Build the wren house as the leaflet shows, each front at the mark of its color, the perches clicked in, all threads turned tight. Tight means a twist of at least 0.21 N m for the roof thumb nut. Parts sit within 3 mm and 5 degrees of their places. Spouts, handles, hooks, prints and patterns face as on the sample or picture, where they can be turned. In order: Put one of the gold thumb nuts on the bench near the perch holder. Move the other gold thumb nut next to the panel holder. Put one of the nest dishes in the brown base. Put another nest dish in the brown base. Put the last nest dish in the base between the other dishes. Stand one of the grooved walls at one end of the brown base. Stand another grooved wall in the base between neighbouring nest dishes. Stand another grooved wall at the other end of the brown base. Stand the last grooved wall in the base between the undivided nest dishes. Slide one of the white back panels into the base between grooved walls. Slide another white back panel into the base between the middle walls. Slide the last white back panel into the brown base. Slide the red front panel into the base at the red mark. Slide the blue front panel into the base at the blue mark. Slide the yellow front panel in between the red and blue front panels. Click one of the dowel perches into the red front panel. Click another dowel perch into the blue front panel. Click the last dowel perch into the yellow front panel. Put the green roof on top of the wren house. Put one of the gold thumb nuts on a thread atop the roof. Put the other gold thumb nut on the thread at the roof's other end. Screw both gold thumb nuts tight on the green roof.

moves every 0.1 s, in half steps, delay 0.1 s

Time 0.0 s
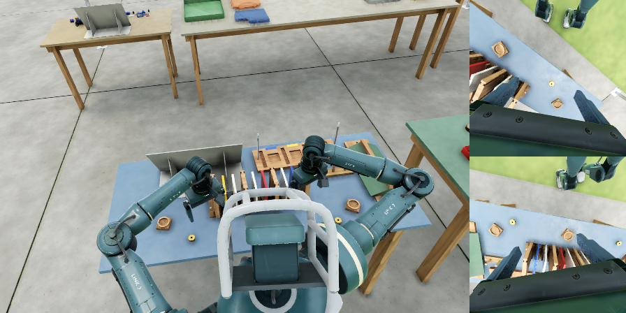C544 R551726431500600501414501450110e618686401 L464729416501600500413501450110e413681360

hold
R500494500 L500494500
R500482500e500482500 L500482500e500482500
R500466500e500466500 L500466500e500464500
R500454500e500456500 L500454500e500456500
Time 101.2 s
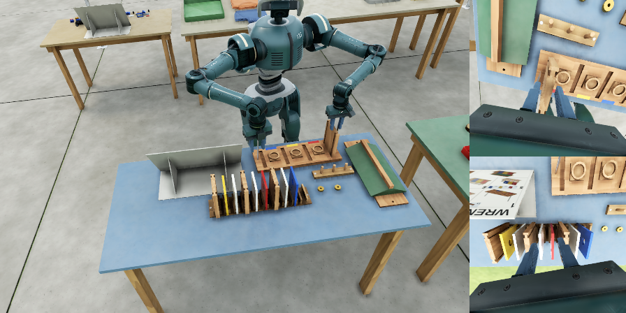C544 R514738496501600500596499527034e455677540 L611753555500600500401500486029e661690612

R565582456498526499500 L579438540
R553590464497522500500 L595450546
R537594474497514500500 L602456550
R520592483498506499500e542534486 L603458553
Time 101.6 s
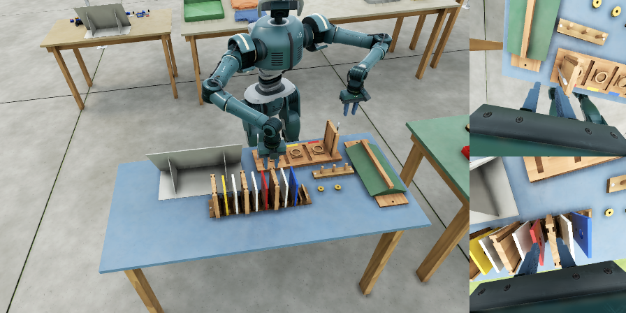C544 R525754488500600500599500512034e467682534 L628742564500600499401499486029e669685625

R508576494 L601456552
R503554497 L602456550e521478588
R500532500 L604458551e512478583
R500516500 L604458551
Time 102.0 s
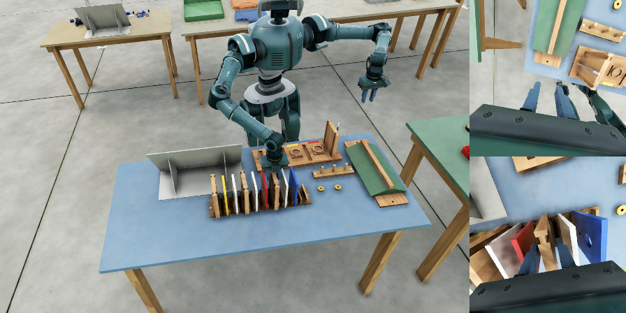C544 R527770487501600500599499510034e473689532 L653731577499600499401499486029e675680650

L597460548
L585466543
R500500500 L563482531
L535502518
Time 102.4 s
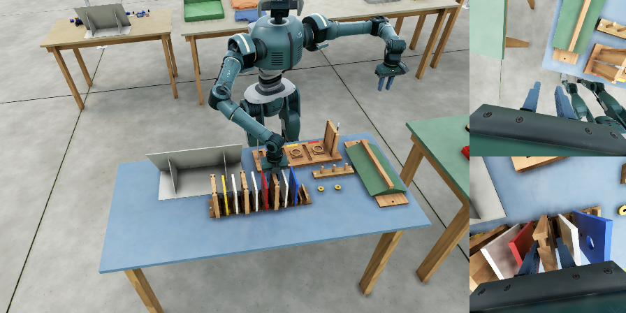C544 R527770487501600500599499510034e474690532 L672724586499600499401499486029e675678662

L512514505
L503512500
L500506500
hold
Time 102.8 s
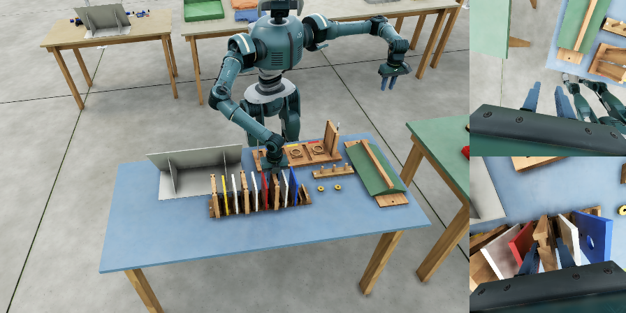C544 R527770487501600500599499510034e474690532 L673726587500600499401499486029e675679662

hold
hold
R500500500500500500466
hold
hold
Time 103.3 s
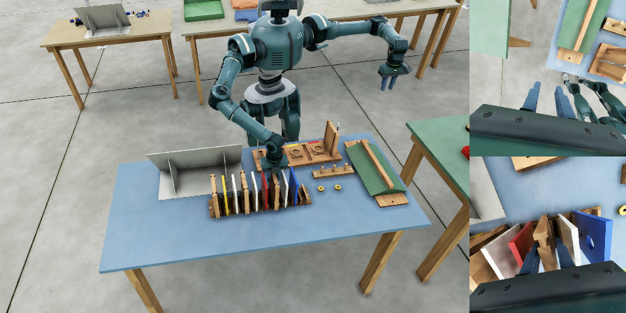C544 R527770487501600500599499510022e474690532 L673726587500600499401500486029e675679663

hold
hold
hold
R500490500
R500472500
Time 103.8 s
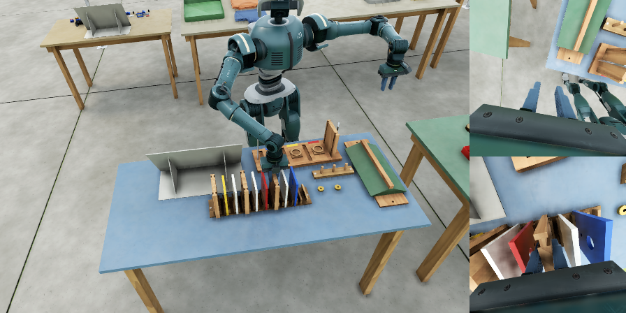C544 R527770487501600500599499510018e473689532 L673726587500600499401500486029e675679662

R500442500
R500410500 L500500500
R500390500
R500386503
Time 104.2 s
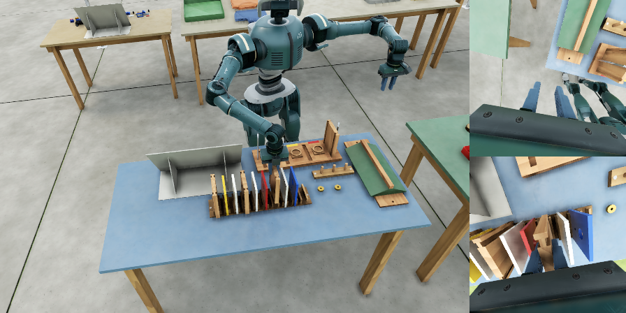C544 R527752487501600500599499510017e470682533 L673726587500600499401500486029e675679662

R505394512
R509412526
R513434543
R519452560
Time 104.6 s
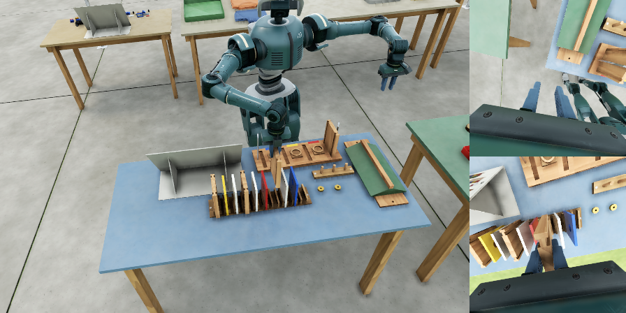C544 R529733493501600500599499510017e466675534 L673726587500600499401500486029e675679662

R525470578
R530490596500498500500e489486506
R534504604
R535508608
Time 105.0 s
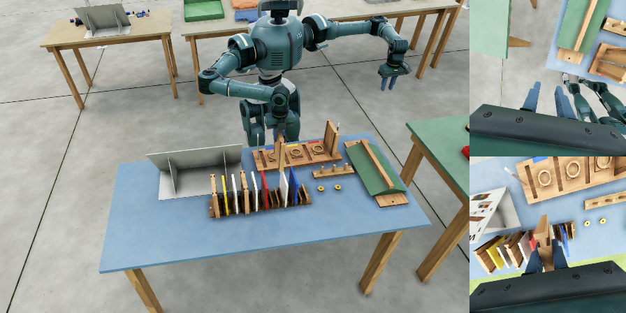C544 R535729513501600499599500511017e464672536 L673726587500600499401500486029e675679662

R535510611503498500500
R537510612
R537514610
R534520604500498500500
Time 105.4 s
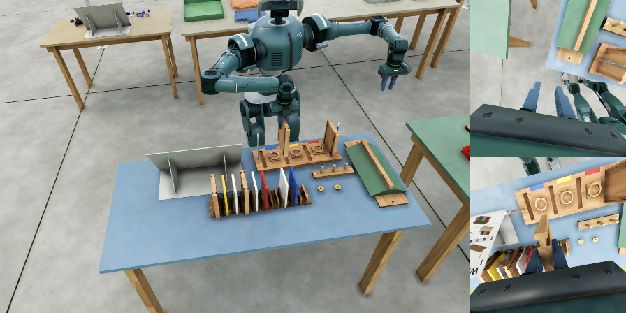C544 R543732537500600499599500512017e468672534 L673726587500600499401500486029e675679662

R528532589e543506484
R523548571e542510486
R518566553
R512582535
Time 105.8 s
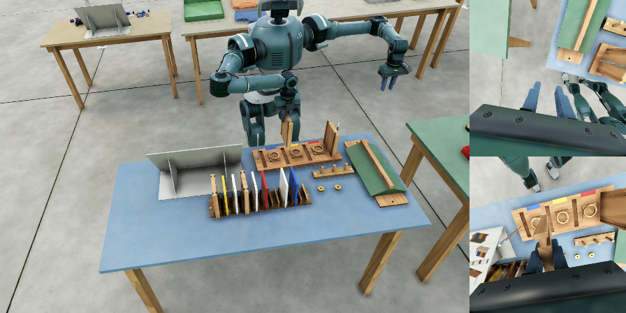C544 R548742553500600499599500513017e478676531 L673726587500600499401500486029e675679662

R506590521
R502588507
R500574500
R500550500
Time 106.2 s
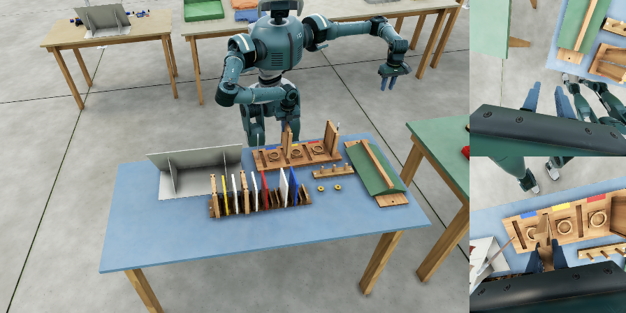C544 R549760555500600500599500513017e481684530 L673726587500600499401500486029e675679662

R500528500
R500512500
R500504500
hold
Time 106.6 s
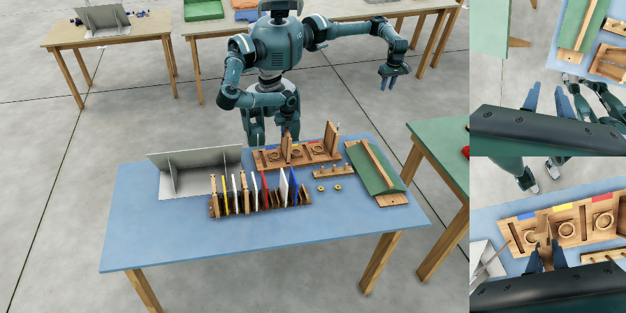C544 R549765555500600499599500513017e482689530 L673726587500600499401500486029e675679662

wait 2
R500500500
R498504499
R498508499
R500510500
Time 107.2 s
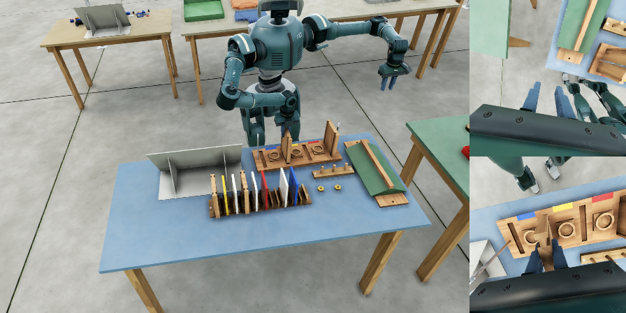C544 R549766555500600499599500513017e482689530 L673726587500600499401500486029e675679662

R500510500
R500510500
R500508500
R500508500
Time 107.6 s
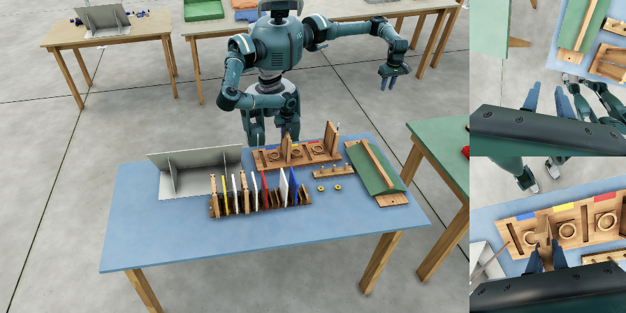C544 R549769555500600499599500513017e483690530 L673726587500600499401500486029e675679662

R500506500
hold
hold
R500500500501500498512
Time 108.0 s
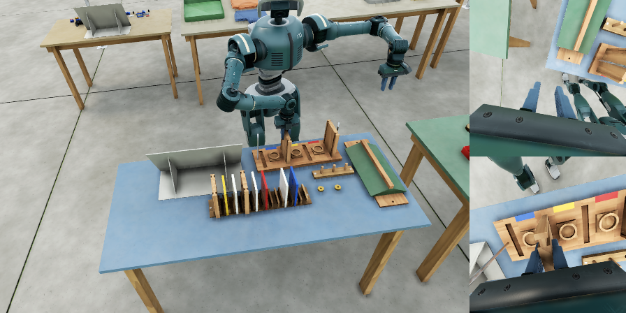C544 R549770555500600499599500513017e483691531 L673726587500600499401500486029e675679662

hold
hold
hold
hold
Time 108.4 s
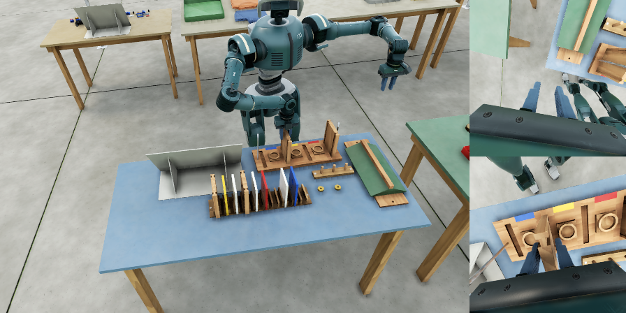C544 R549770555501600500599499513029e482691531 L673726587500600499401500486029e675679662

hold
hold
L500498500
R500498500e501498498 Le500502500
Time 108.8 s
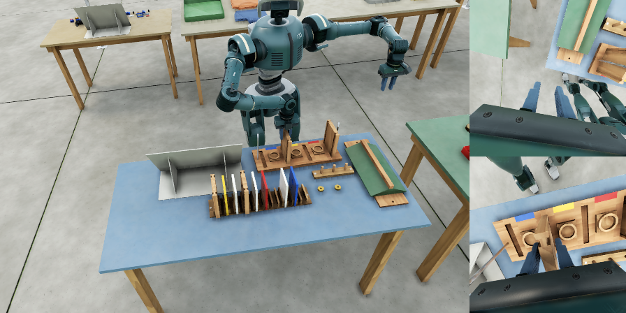C544 R549770555501600500599499513029e482691531 L673726587500600499401500486029e675679662

Re501502498 Le500510497
Re498510499 Le500520497
Re496516499 Le501524496
Re496518499 Le500528494
